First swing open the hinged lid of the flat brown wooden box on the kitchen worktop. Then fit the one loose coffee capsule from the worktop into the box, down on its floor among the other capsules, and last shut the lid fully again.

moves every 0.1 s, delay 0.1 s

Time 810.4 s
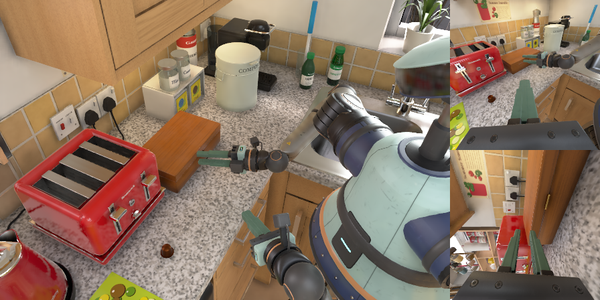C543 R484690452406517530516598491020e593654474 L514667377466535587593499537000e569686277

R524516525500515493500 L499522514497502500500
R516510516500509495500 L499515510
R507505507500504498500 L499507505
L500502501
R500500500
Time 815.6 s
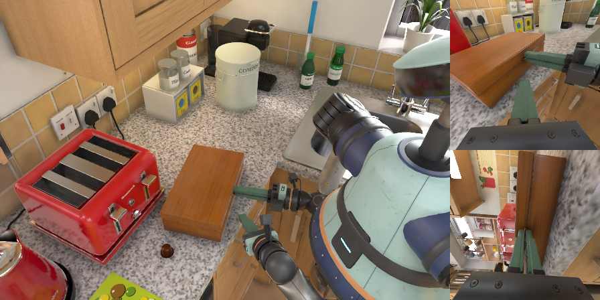C543 R508699423403503524503600499004e601665463 L515705404469538587594500533000e575693296

L499499501e476487482
Le471483480
Le472482482
Le474480485
Le475480488
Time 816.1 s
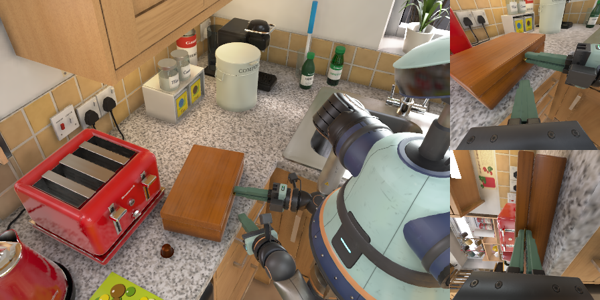C543 R508699423403503523503600499004e601665463 L515705405469538587594500533000e561684287

L499499500e477480490
Le479481493
Le481481495
Le482482496
L500500501500499500500e485484499
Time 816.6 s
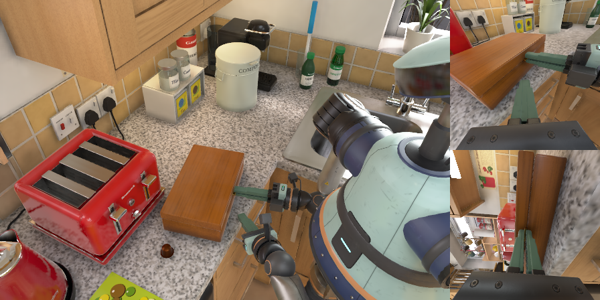C543 R508699423403503523503600499004e601665463 L514705404469538587594500533000e550674283

L499501507e489490505
L498504513e493497512
L498506517
L498506519
L498505522
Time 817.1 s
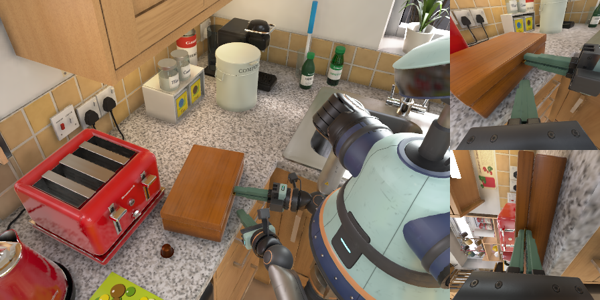C543 R508699423403503523503600499004e601665463 L514708412469538587594500534000e547673290

L499504522
L500502522
L499501521
L495500517
L493500511500501500500
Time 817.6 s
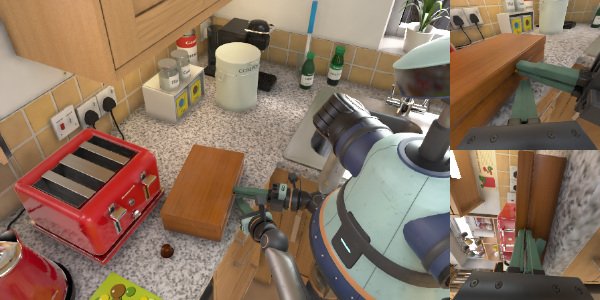C543 R508699423403503523503600499004e601665463 L513709423469538587594500534000e547674302

L494500506
hold
hold
hold
R503497498499500502500 L498501502
R503495498500500504500 L497503502
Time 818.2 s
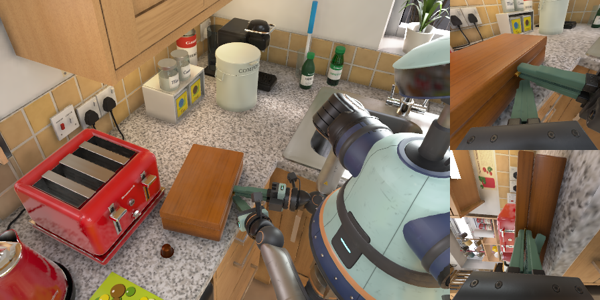C543 R508699424403502524502600499004e601665463 L511709424470538588595500533000e545672303

R504493498500499505500 L495505501
R504492497500499506500 L494506500500499500500
hold
R503492496
hold
